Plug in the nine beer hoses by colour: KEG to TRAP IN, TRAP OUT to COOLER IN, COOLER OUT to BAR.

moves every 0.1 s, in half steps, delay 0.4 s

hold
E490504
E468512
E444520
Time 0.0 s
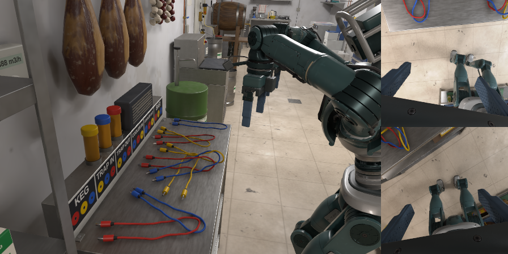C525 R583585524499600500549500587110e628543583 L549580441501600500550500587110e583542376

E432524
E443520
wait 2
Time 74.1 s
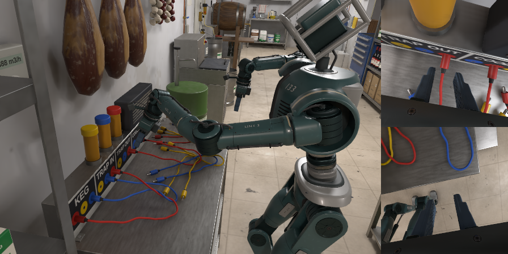C525 R563630591486599502518500598032e641574616 L459637507459591507517500599032e519596438

L518508474500466502500
L518510476500466502500
L518514476498466502500
L516518477498466502500
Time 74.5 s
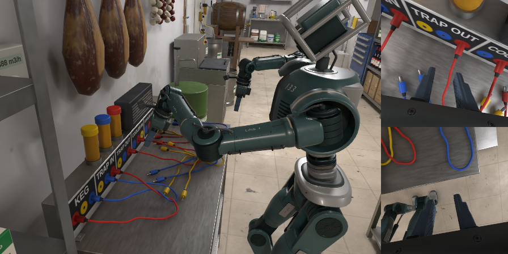C525 R563630591486599502518500598032e641574616 L466636502457590499496500600032e519597435

L516526477500466502500
L514538479500468500500
L511546482498476500500
L506548489498486500500
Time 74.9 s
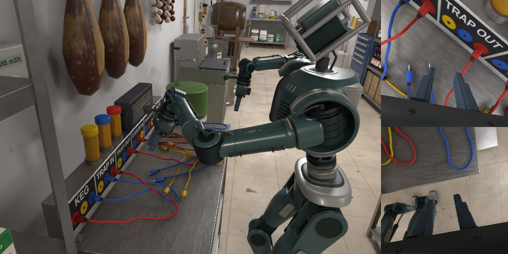C525 R563630591486599502518500598032e641574616 L470639496458590486468500595032e520600435

L503538495500492500500
hold
L500504500
hold
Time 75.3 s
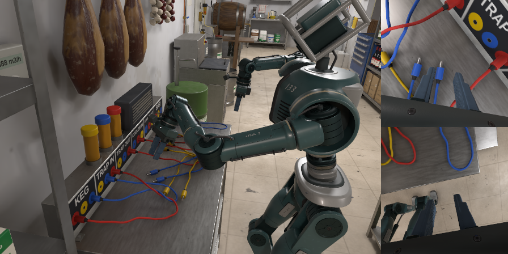C525 R563630591486599502518500598032e641574616 L473647492461589477449500586032e522606435

hold
L500514500500502500500e499498496
L500528500502504498500
L498536500
L500538500502502498500
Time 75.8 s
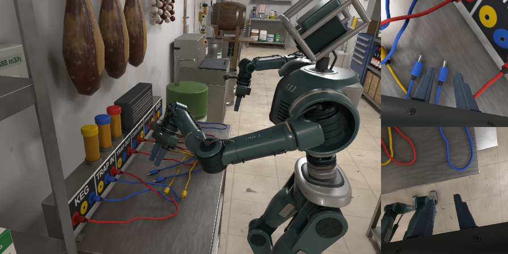C525 R563630591486599502518500598032e641574616 L473651492462589476447500585032e522607435

L500534502
L500528500500502500500
L500522502
L500516500
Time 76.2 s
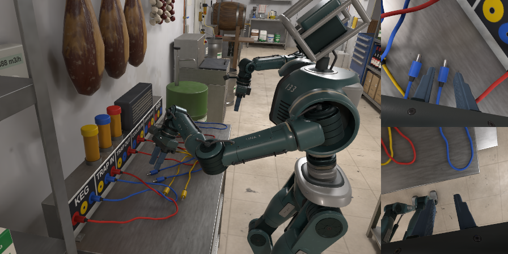C525 R563630591486599502518500598032e641574616 L473656492462590477448500585032e523608435

hold
hold
L500504500502500498468
hold
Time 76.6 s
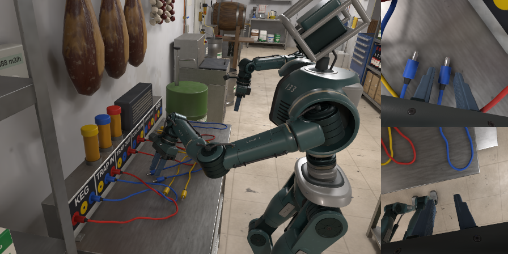C525 R563630591486599502518500598032e641574616 L473663492462590478449500586032e524611435

L498504500500500500500
hold
hold
hold
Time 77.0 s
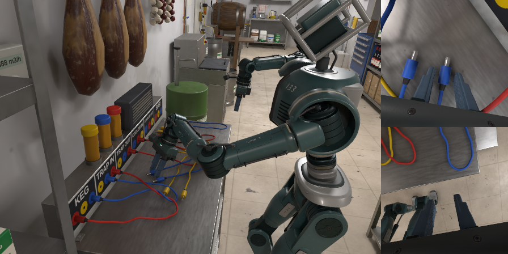C525 R563630591486599502518500598032e641574616 L473663492463590478449500586028e524611435

hold
hold
L500490500
L500472500
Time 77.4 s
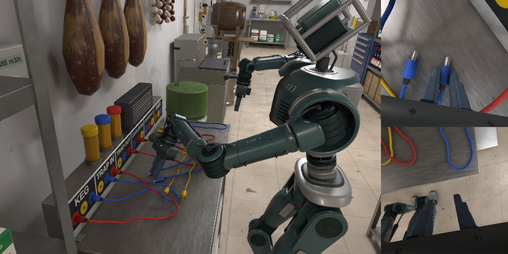C525 R563630591486599502518500598032e641574616 L473663492463590478449500586016e524611435

L500448500
L500432502
L500426510500508500500e486464501
L500426522500516500500e486460503
L500446533498524502500
L500470545498532502500
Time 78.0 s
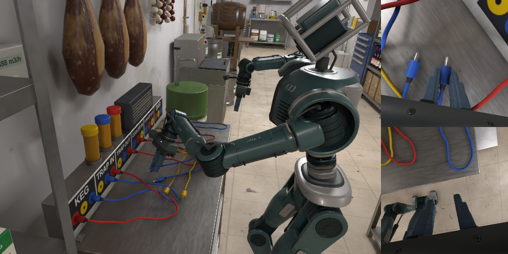C525 R563630591486599502518500598032e641574616 L473655492463590478449500586016e523608435

L499486549498536500500
L497492549500536500500
L497496549500534502500
L497498549500536502500
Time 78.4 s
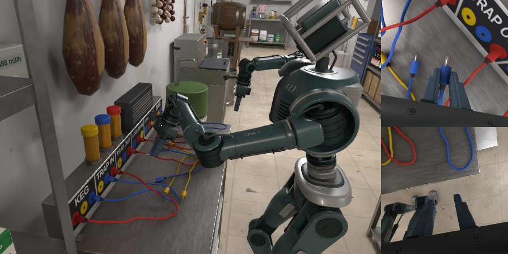C525 R563630591486599502518500598032e641574616 L473642498459590483462500593016e521601437

L495502550500536502500
L493506548500534502500
L483518548500532502500
L472530544500528502500
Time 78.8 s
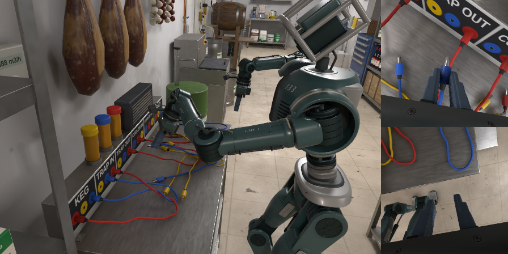C525 R563630591486599502518500598032e641574616 L473640509455589495488500599016e521600441

L463538531500518502500
L458538516
L461528507
L469516506
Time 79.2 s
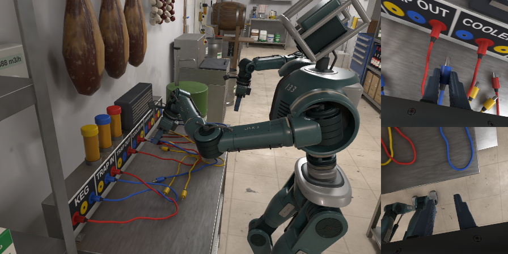C525 R563630591486599502518500598032e641574616 L470643519454589506513500599016e522600446

L482506503
hold
hold
hold
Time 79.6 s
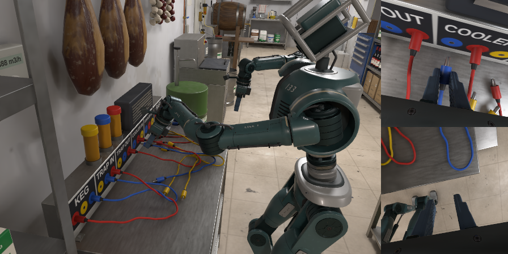C525 R563630591486599502518500598032e641574616 L462650522454588509519500598016e523601451

hold
L492500501500502498500
L486500503
L487498505
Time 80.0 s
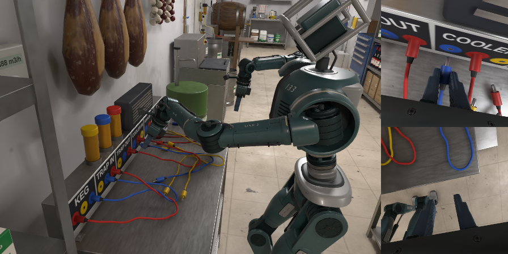C525 R563630591486599502518500598032e641574616 L460650523454588509519500598016e524600453

L486498503500502500500
L488498502
L490500502
L490500502500500502500
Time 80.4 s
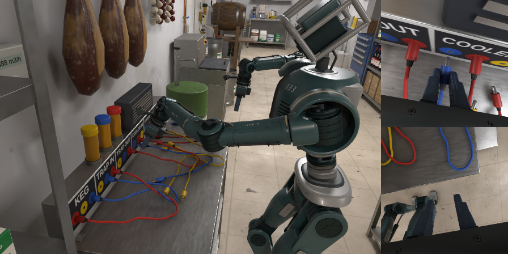C525 R563630591486599502518500598032e641574616 L459651523455589509519500598016e524600454

L490500502
hold
hold
hold
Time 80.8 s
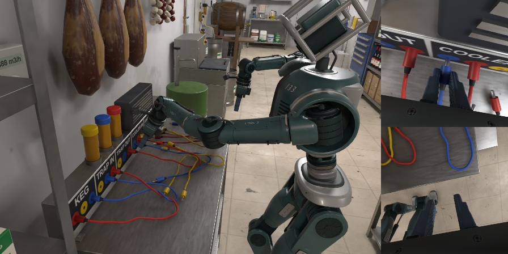C525 R563630591486599502518500598032e641574616 L456651523455589509520500598016e524599457

L486500503
L478500504
L474502505501500504500
L474502505
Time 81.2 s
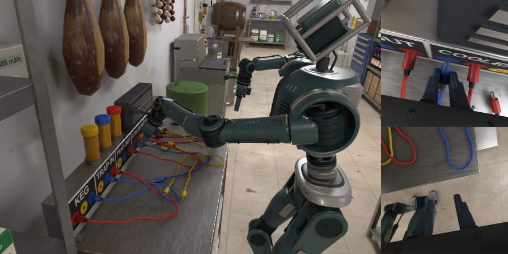C525 R563630591486599502518500598032e641574616 L456651524455589509520500598016e525598458

L471502506503502506500
L467502506
L465502507
L465502507
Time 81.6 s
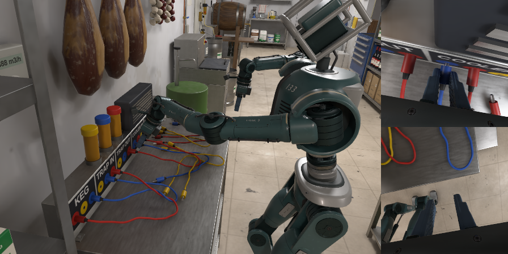C525 R564630591486599502518500598032e641574616 L454651524455589508520501598016e526597462

L471502506
L472502505
L480500504
L488500502503502506500
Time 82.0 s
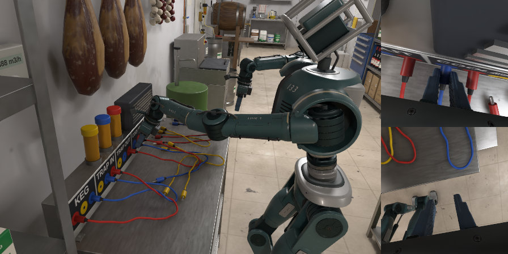C525 R564630591486599502518500598032e641574616 L453651524456589508520500598016e527595465

L496500501
L500500500500500502500
hold
hold
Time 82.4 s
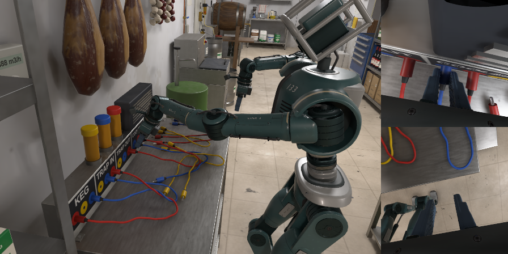C525 R564630591486599502518500598032e641574616 L453651524456589508520500598016e527596464

L500498500500500500516
hold
L502500500
hold
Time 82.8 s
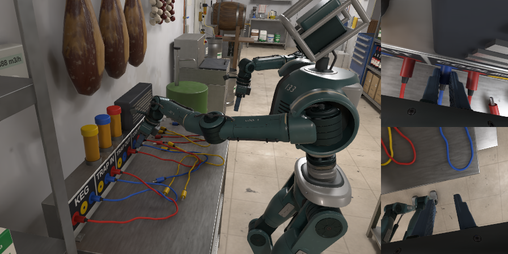C525 R563630591486599502518500598032e641574616 L453651524455589509520500598016e526597461

L502498500
L506480499e492488487
L514460497
L533444494
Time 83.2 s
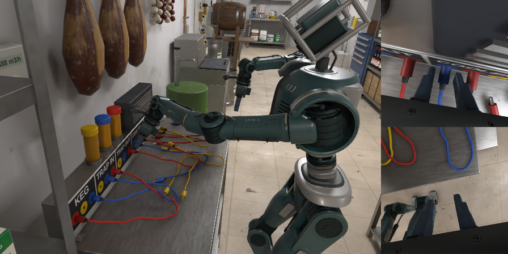C525 R563630591486599502518500598032e641574616 L453651524455589509520500598032e526597461

L552440484500498500500
L559456458500486498500
L559478434499474496500
L550494421499466496500
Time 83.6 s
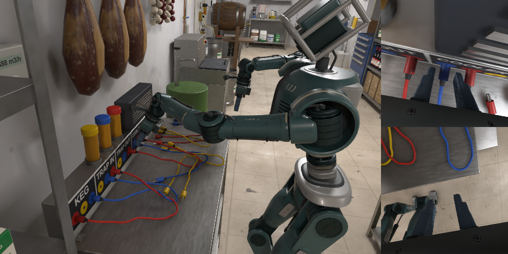C525 R563630591486599502518500598032e641574616 L455645524455589509520500598032e523595456

L540504421499462496500e495512440
L534510420499462496500
L532512421499462496500
L530516421501462496500
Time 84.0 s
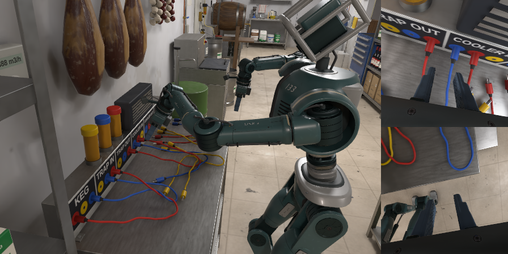C525 R563630591486599502518500598032e641574616 L467636514455589503507500600032e520597441

L528522421501462496500
L527536426501464496500
L524546432500468498500
L518550454500478498500
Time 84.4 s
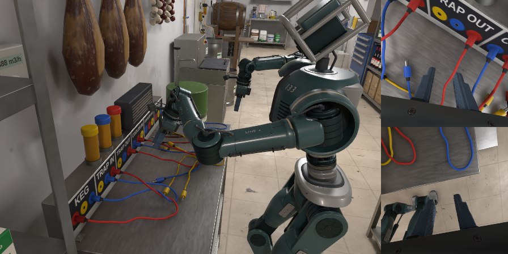C525 R563630591486599502518500598032e641574616 L475638497458590491479500598032e520601429

L510548476500488498500
L504530491
L502512498
hold
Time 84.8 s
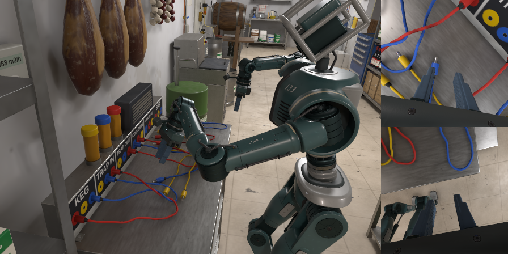C525 R563630591486599502518500598032e641574616 L480646481463591482455500590032e523607420

hold
L496512501e500496498
L494526501502502498500
L494536501502504498500
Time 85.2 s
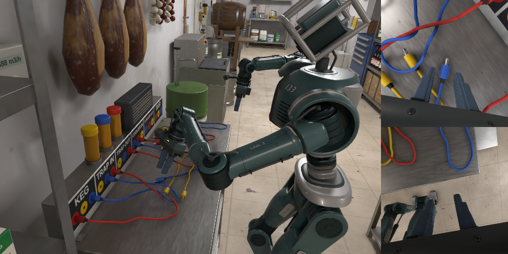C525 R563630591486599502518500598032e641574616 L481651479464591480452500588032e524609419

L496540501502504498500
L498534500502502498500
L498528500
L498522502
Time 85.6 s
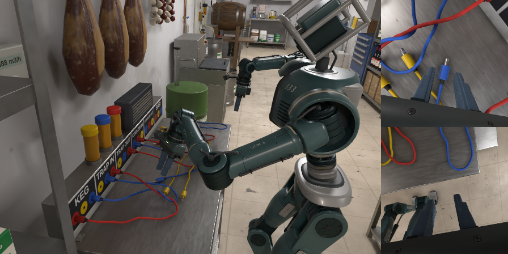C525 R563630591486599502518500598032e641574616 L480655479465592481453500589032e525610419

L500516502
L500508500
hold
hold
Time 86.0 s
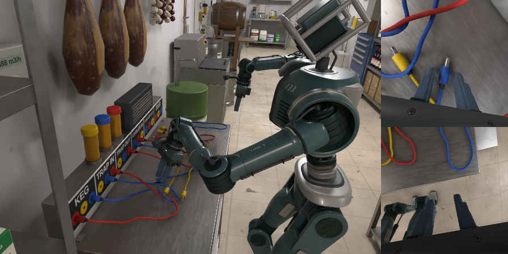C525 R563630591486599502518500598032e641574616 L480661479466592482455500589032e526612419

L500506500500500500468
hold
hold
hold
hold
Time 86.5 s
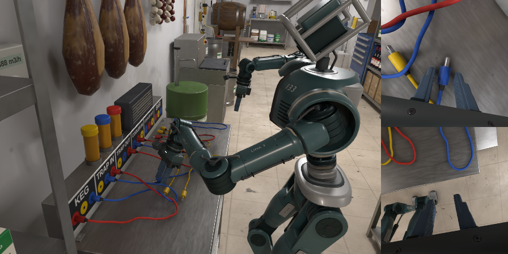C525 R563630591486599502518500598032e641574616 L480663480465592482455500589032e526613419

hold
hold
hold
L496490501500504498500
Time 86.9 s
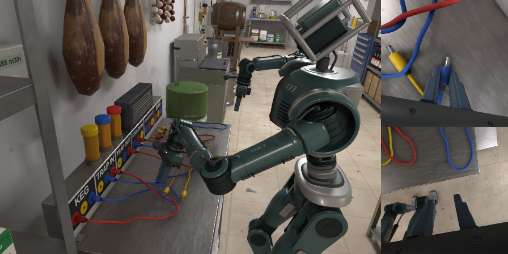C525 R563630591486599502518500598032e641574616 L480663480465592482455500589016e526613419

L494476503500508498500
L489464508500514502500
L486464513500520502500
L481468518500528502500
L479476520498532502500
L477480521498534502500
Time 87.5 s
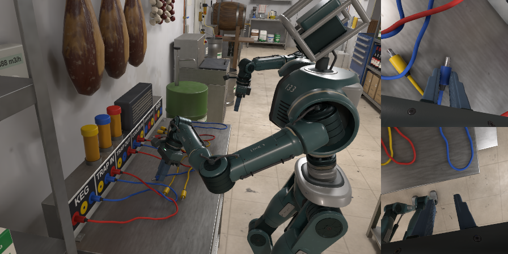C525 R563630591486599502518500598032e641574616 L479660480465592484459500591016e525612419

L475484521500534502500e491478498
L474486523500534502500
L472488524500536502500
L466488527500536502500
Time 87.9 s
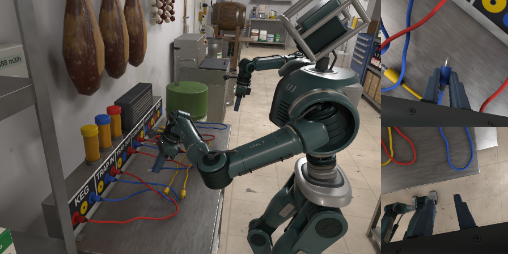C525 R563630591486599502518500598032e641574616 L474653485460591493482500598016e523608419

L459490530501530504500
L453496531500520502500
L449502530500510500500
L455504523
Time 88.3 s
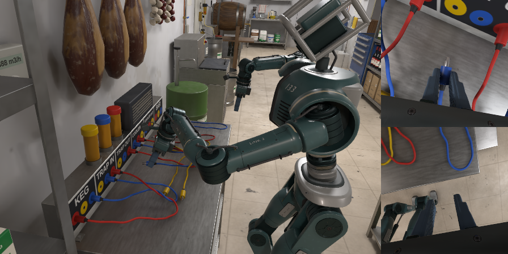C525 R563630591486599502518500598032e641574616 L468650490458591504509500600016e522604419

L468504512
L483500505500500502500
hold
L500500500
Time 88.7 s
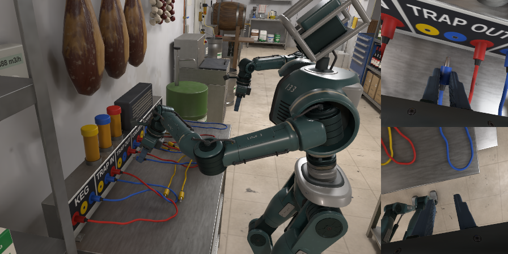C525 R563630591486599502518500598032e641574616 L458650496458591508518500598016e521602428

hold
hold
hold
L488500500500502500500
L478498502500504498500
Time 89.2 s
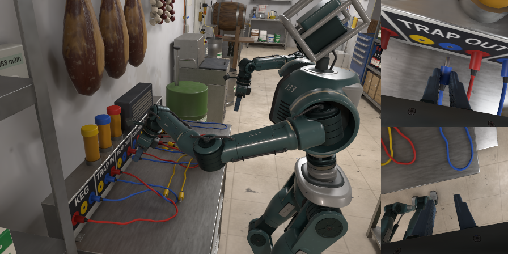C525 R563630591486599502518500598032e641574616 L456651497458590508518500598016e520602429

L478498504
L484498503
L488500502500500502500
L490500502
L490500502
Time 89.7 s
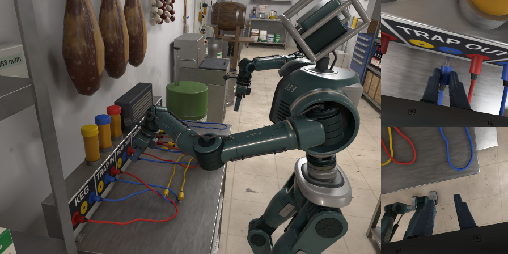C525 R563630591486599502518500598032e641574616 L453651497459591508520500598016e520601431

L490498502
hold
hold
hold
